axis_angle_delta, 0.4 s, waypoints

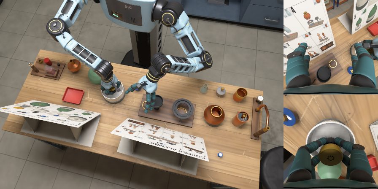R 429 49 74, 0 0 -100, 93 -38 0, 18, tips 19 -17 130, 19 17 130, -19 17 130, -19 -17 131. L 479 252 230, 58 -23 -78, -37 -93 0, 112, tips 19 66 131, 19 -66 131, -19 -66 131, -19 66 131. Base. Camera 801 476 1214, -33 -21 -92, -43 90 -5

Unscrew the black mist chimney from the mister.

right position: 0.0 0.0 0.1; rotation: 0.00 0.00 1.00 58.7; gripper: 0.2; thumb: 0.0 1.1 -0.4; index: 0.0 -1.8 -0.8; middle: 0.0 -1.6 -0.6; ring: 0.0 1.9 -0.9
left position: 0.0 0.0 0.0; index: 0.0 0.0 0.0; middle: 0.0 0.0 0.0
base: 0.0 0.0 0.0
